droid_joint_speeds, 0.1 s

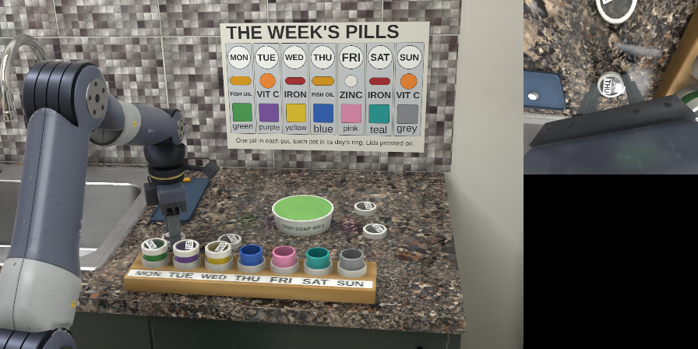R joints 4 37 74 0 69 -121, 557 -35 874, 0 0 -100, -89 -46 0, 45. Torso joints 383. Base. Camera -657 -502 1535, 90 21 -39, 21 -98 -4

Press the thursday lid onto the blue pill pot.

[0.10, -0.20, -0.06, 0.00, 0.26, -0.10, 0.63, 0.000, 0.000, 0.000, 0.00]
